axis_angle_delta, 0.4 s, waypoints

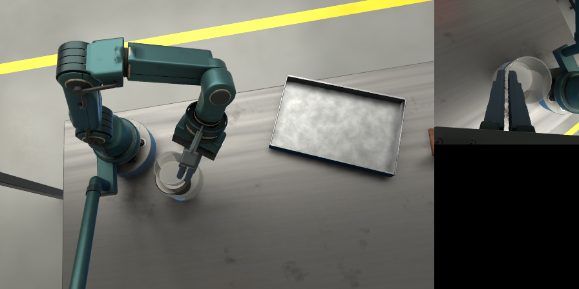R 175 -131 1047, -41 -33 -85, -82 53 19, 4. Camera 283 -277 1678, -6 30 -95, 99 -13 -10

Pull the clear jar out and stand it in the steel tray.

position: 9.5 2.8 1.4; rotation: 0.05 -0.09 0.99 29.2; gripper: 0.0
